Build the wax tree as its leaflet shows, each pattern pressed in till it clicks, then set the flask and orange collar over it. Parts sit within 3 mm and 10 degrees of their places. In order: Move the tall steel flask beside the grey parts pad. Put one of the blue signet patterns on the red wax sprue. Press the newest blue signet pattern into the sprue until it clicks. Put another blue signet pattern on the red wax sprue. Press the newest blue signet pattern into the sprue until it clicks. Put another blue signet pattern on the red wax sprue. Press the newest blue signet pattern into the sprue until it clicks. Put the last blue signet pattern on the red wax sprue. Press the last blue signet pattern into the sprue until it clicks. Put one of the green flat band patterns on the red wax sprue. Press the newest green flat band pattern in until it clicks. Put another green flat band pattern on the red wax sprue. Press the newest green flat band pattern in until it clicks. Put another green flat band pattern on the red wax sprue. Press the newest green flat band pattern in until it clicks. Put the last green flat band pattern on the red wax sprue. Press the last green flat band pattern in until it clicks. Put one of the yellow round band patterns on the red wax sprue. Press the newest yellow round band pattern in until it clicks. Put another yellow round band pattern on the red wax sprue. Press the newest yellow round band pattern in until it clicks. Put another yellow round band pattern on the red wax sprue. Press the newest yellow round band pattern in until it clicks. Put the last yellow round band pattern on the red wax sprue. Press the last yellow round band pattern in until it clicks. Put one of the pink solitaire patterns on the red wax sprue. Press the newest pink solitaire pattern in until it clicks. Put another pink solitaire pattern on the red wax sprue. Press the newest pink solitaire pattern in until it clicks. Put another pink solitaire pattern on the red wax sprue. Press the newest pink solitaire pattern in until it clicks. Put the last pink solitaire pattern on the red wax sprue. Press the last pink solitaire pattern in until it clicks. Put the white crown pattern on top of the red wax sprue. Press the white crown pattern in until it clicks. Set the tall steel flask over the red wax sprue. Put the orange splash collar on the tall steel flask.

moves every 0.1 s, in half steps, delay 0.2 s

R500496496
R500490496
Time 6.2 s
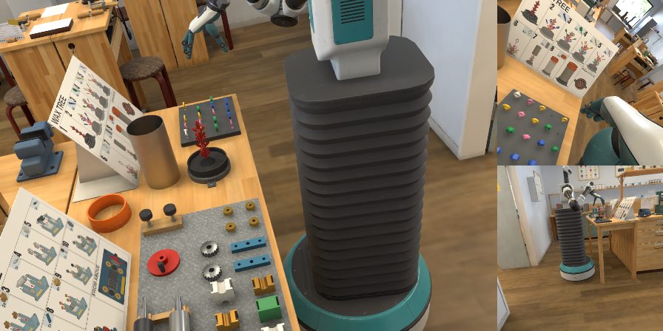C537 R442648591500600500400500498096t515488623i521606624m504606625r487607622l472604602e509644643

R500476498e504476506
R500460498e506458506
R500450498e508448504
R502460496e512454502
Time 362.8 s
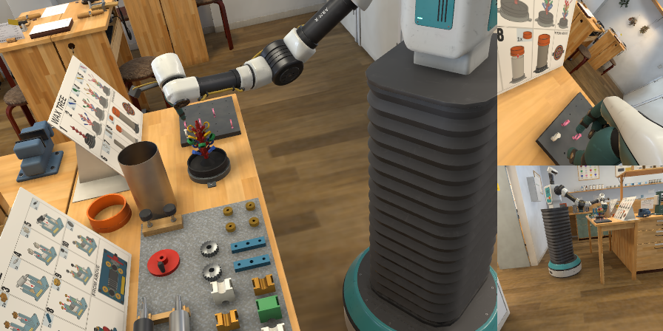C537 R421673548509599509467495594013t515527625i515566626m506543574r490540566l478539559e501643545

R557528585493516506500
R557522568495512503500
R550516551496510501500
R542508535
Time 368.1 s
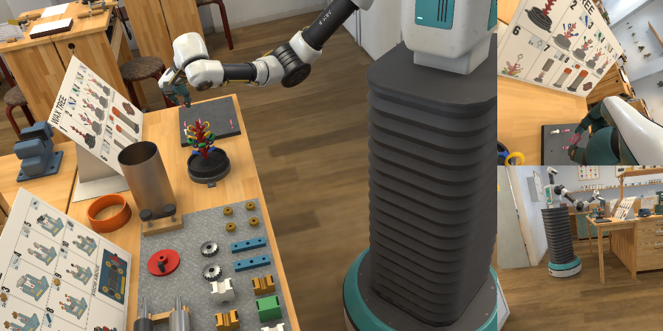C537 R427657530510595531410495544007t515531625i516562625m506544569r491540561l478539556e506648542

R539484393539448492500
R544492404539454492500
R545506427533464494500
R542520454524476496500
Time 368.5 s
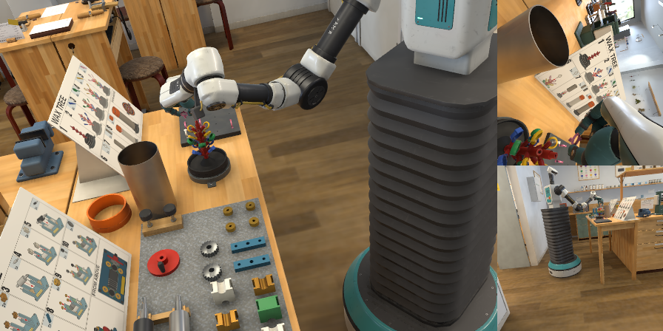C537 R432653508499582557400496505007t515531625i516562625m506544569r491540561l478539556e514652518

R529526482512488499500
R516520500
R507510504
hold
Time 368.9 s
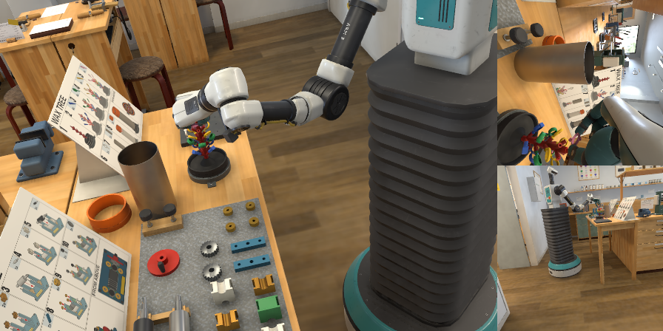C537 R440656498490571570401500485007t515531625i516562625m506544569r491540561l478539556e524656509

R502498500
hold
hold
R501498504501506496500
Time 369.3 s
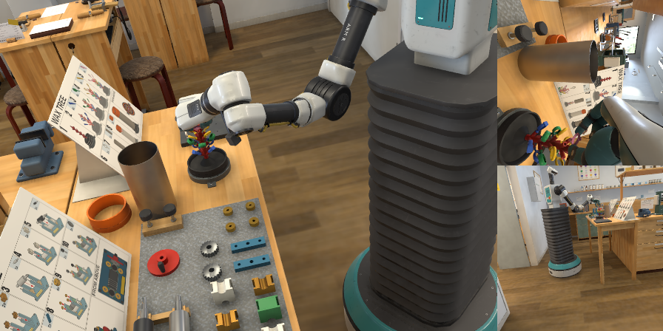C537 R440657498489571570401500485007t515531625i516562625m506544569r491540561l478539556e525657510

R499500504502512491500
R497500505503514489500
R499500504504514491500
R501500506
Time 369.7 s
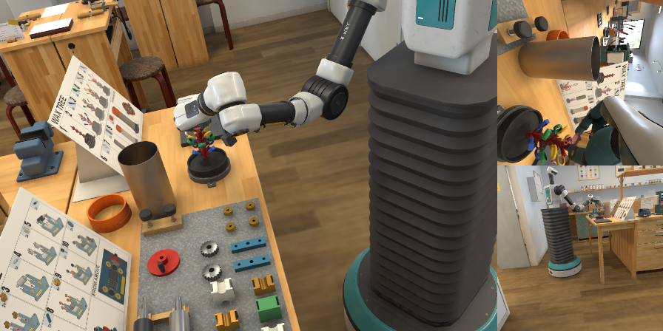C537 R440658499496570571401504491007t515531625i516562625m506544569r491540561l478539556e523656509

R502504508500504498500
R502504510
R502502508500500500500
R501502506
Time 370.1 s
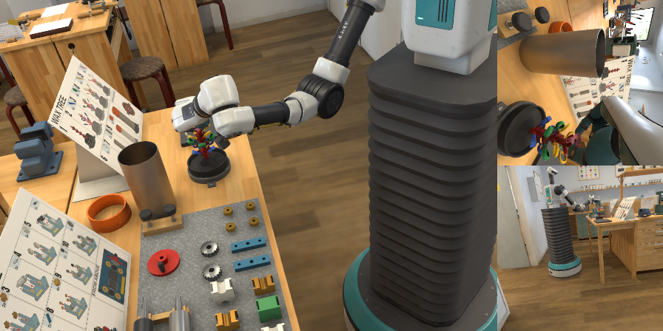C537 R440659500503570572400508496007t515531625i516562625m506544569r491540561l478539556e521654508

R501502504
R503500503
hold
hold
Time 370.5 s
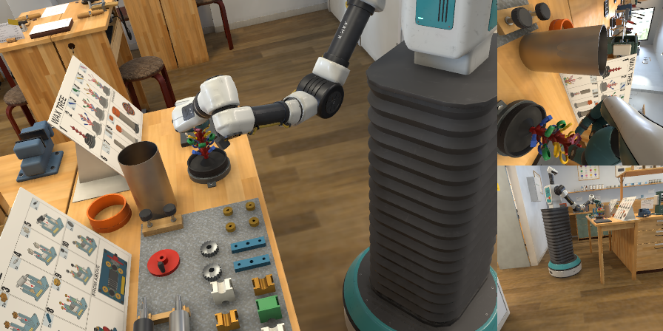C537 R439660502503569572400508496007t515531625i516562625m506544569r491540561l478539556e521654510

hold
R502498501t501510497i501493498m500500498r499501499l501501499
R503500503t501509497
R503500503t500503499i500498499m500500499r500500499l500500499
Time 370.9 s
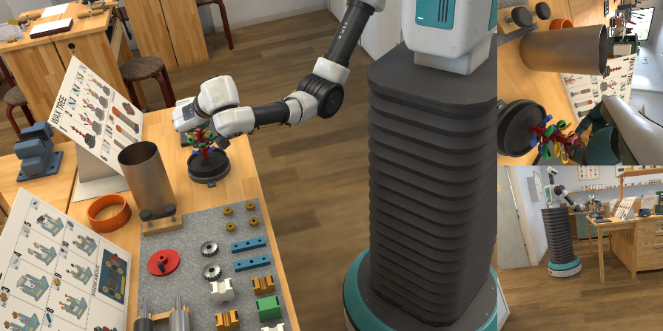C537 R439660502502569572400508496007t515531625i516562625m506544569r491540561l478540556e521654510

Rt500498500i500501500m500500501r501499501l500499501
Rt500496500i500503500
Rt500495500i500504500
Rm500500501
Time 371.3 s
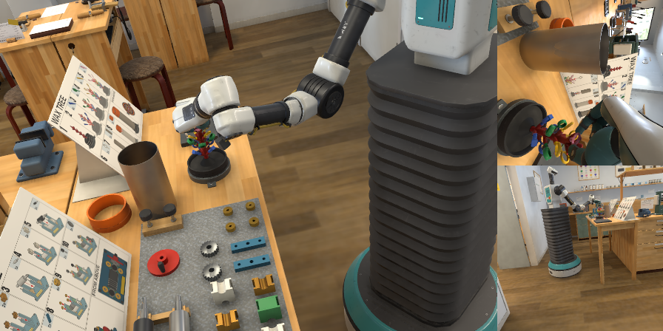C537 R439661502502569572400508496008t515530624i516563625m506544568r491540561l478540555e521655511

Rm500500502r499500502l500500502
Rm500500502
R503494497m500500502r499500503
R506486490499492504500m500500502r500500502l500500502
R508478482497486511500t500505500i500496500m500500504r500500503
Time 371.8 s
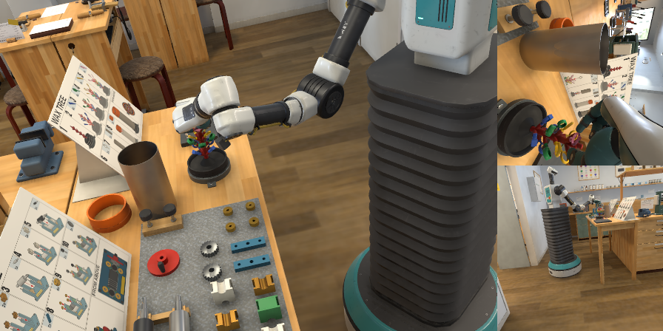C537 R439661502502569572400508496014t515526624i516567625m506544571r490540563l478539557e521655511

R510478481497486511500r500500502
R509480485498488509500i500496500l501500501
Rt500504500i500496500
Ri500496500
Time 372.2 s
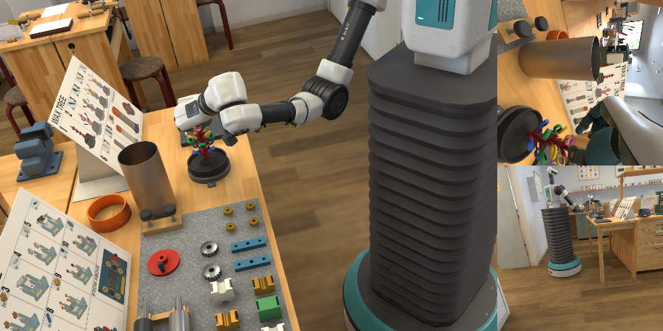C537 R440657499491571570401501487008t515530624i516563625m507543574r490540566l478539559e525656510

R500498502t500503500i500495500
R500500502t500504500i500495500
Ri501495500
R504498501t500504500i501495500
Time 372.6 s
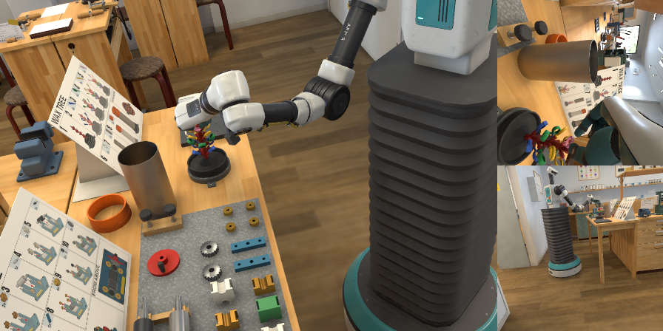C537 R440657499490571570401500486002t515534624i516559626m506544575r490540566l479539560e525657510

R503500505t500504500i501495500
R502502508t499504500i500496500
R501506510t500504500
R502508510t500503499i500495498m500500499r500500499
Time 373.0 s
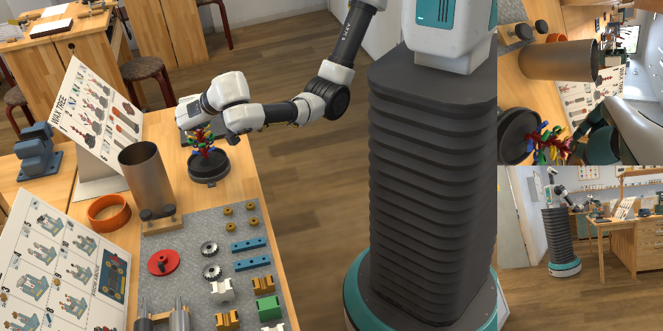C537 R440658499490571570401500486000t515538624i517554626m506544575r490540566l479539560e525657510

R501510512t502507497i502490496m500500497r500500497l500500498
R502510514500500500500t502509497i502489496
Rt502512496i502488496m500500497r500500497l501500497
R503510512t502513496i502488496m500500497r500500497
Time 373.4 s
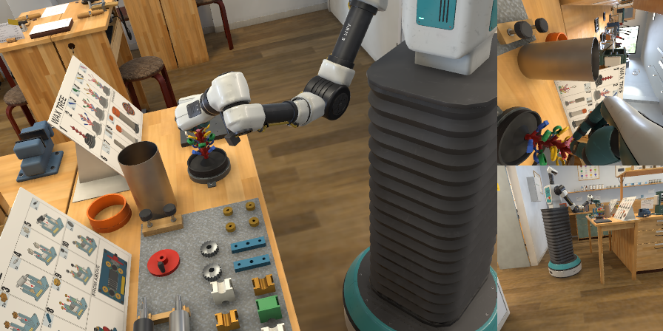C537 R439659500489571570401500485000t514537624i517553626m507544572r490540564l479539558e525658512

Rt503513496i502487495m500500497r500500497l501500497
hold
Rm500500497r500500497l500500498
R507504502t506517494i503485494m500500497r500501498l500501498
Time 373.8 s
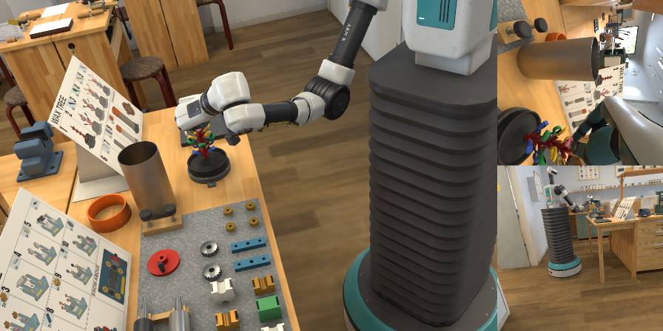C537 R439659500489571570401499485000t513538624i517552625m507544569r490540561l479539555e525658513

R509494494t506518494i503484494l500501499
R511486485t503505499i501493498m500501500
R510482481t500492503i498502500m500500503r500500502l500500502
R510474481t502481502i497515500m500500505r500499504l500500503
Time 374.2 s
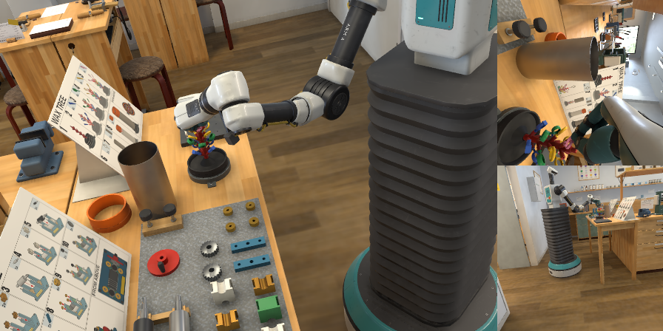C537 R439658500490571570401500486000t512547622i518551626m507544566r490540559l479540553e525657512

R507468486t503484501i497519501m500500505r500500504l500500503
R503466497t503489501i498515500m500500504r500500504l500500502
R499470513i499506499l500500502
R498478517t501498500m500500502r500500502
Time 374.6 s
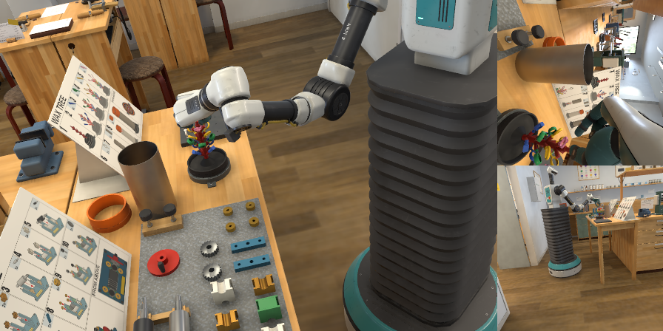C537 R440653497490571570401500486009t514530624i515564626m507544571r490540563l478540557e524655508

hold
Rr500500501l500499501
R506496499
hold
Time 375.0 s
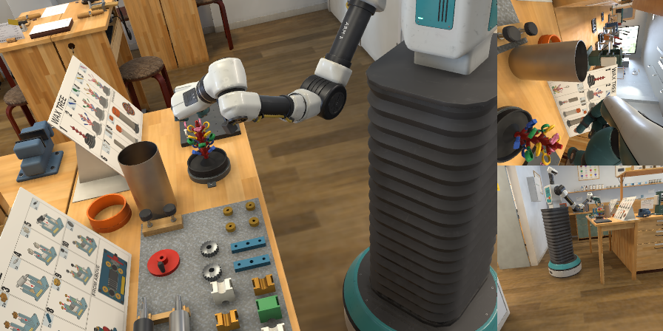C537 R440650499490571570401500486013t515527624i515566625m507544574r490540565l478540558e522655508

Rl501500501 B500500499
B498496489
B494489472
B490483456
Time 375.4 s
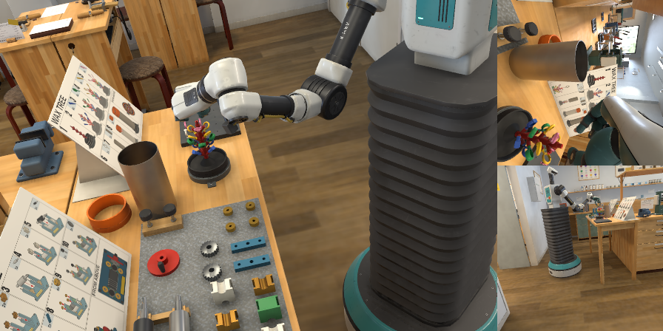C537 R440650501491570570401500487013t515527624i515567625m507544574r490540566l479539559e522655510

B488480446
B488479445
B490482452
R503496492 B493488467
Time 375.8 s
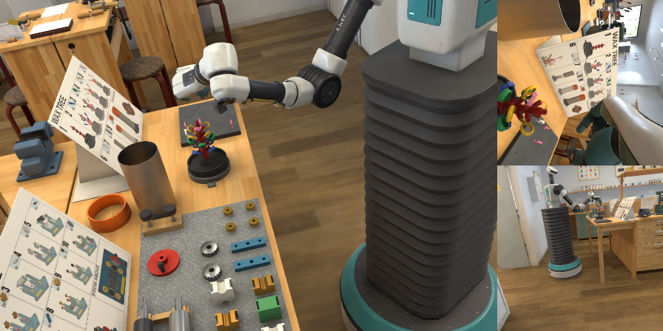C537 R438650529500571571400500500013t515527624i515567625m507544574r490540566l479539560e521655524

B497495486
hold
hold
hold
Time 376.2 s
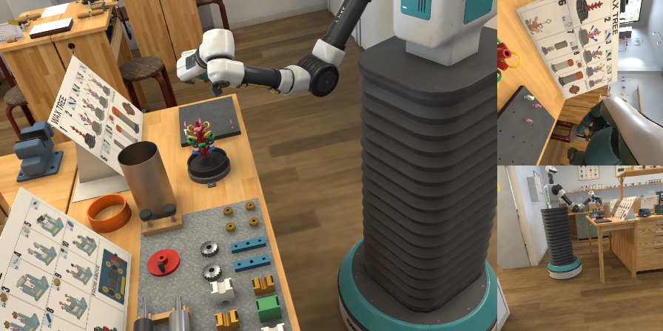C537 R439650547505571570400500507013t515527624i515567625m507544574r490540566l479539560e522655537

hold
hold
hold
hold
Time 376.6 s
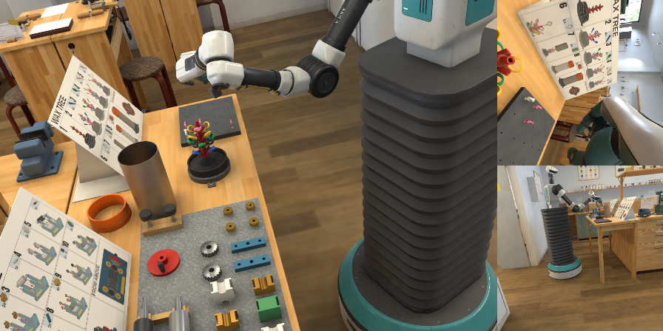C537 R439650546505571571400500507013t515527624i515567625m507544574r490540566l479539560e522655537

hold
hold
hold
R499502503500494496500
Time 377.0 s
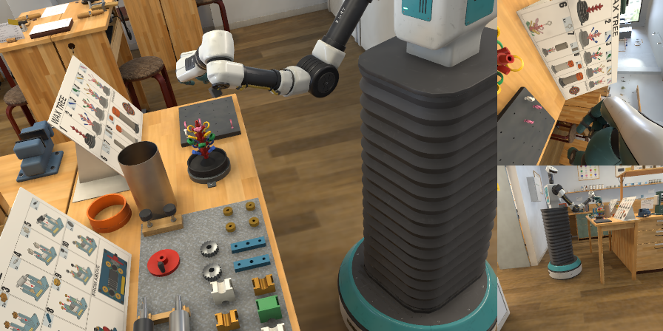C537 R439650546505571571400500507013t515527624i515567625m507544574r490540566l479539560e522655537

R494510505502486490500
R488520508501476484500
R483530511501466479500
R479538515500454473500
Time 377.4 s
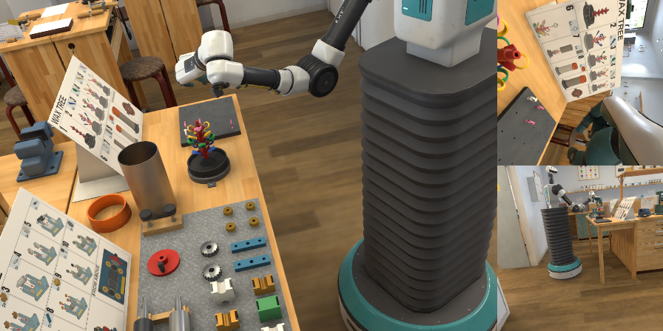C537 R437653547504570571400507498013t515527624i515567625m507544574r490540566l479539560e521655540

R476546519500444469500
R476550519500438469500
R479550520496438470500
R480546519494438474500
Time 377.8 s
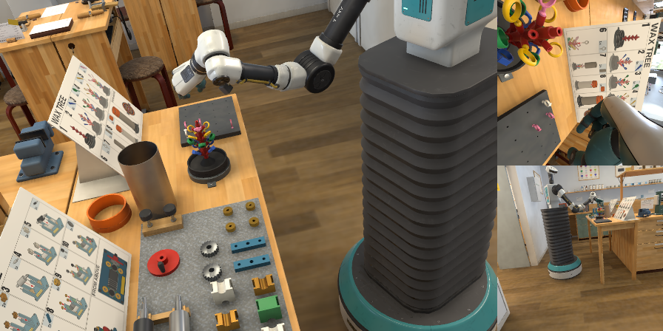C537 R432661550494570571409525467013t515527624i515567625m507544574r490540566l479539560e521656548

R483544520491436478500
R485542519487434482500
R486540521484434486500
R488536521480434492500
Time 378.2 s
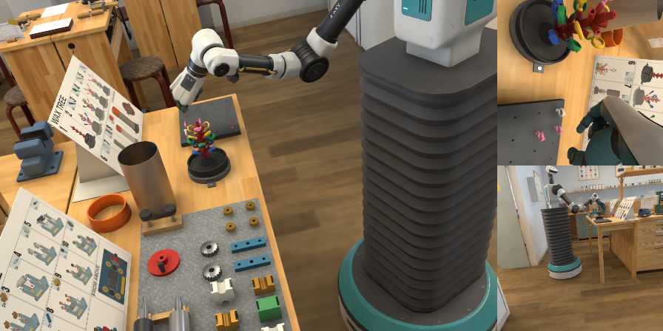C537 R427672554476575561439537430013t515527624i515567625m507544574r490540566l479539560e519656564

R488530521477438498500
R490522521472442503500
R490518521471446508500
R490512521470454515500
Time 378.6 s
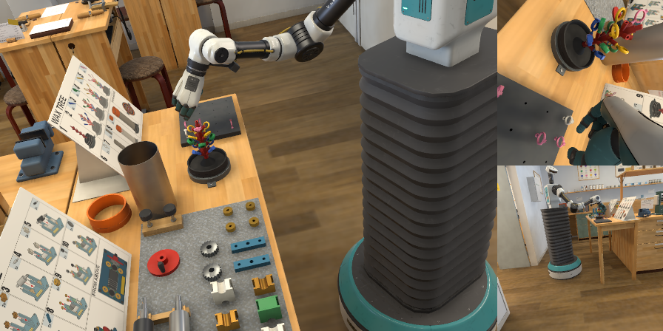C537 R423680557457583535479528406013t515527624i515567625m507544574r490540566l479539560e519650586

R488506521470462520500
R489502519472472521500
R490502516478480518500
R494508510486490512500
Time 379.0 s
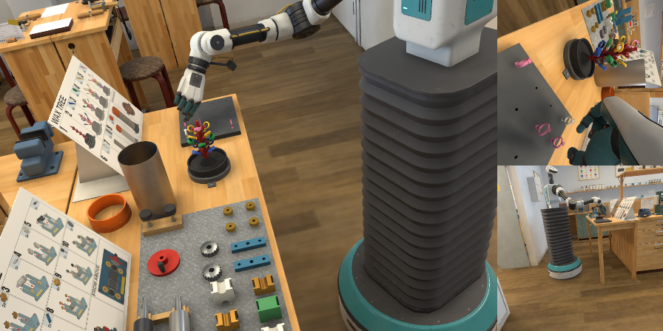C537 R420683560440580499510506401013t515527624i515567625m507544574r490540566l479539560e520637605

R497514504494496505500
R502512499
hold
hold
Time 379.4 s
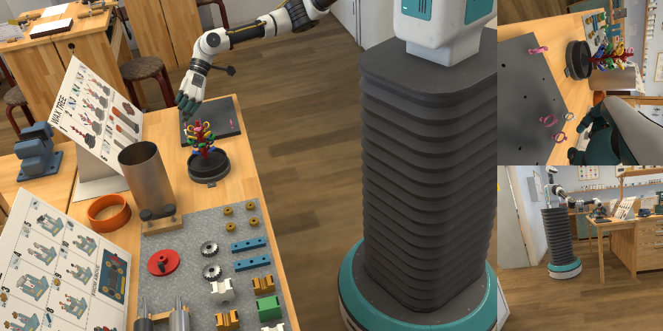C537 R418685562437577491514500401013t515527624i515567625m507544574r490540566l479539560e520636607

R500510500
R498522501
R499528498
R501524497
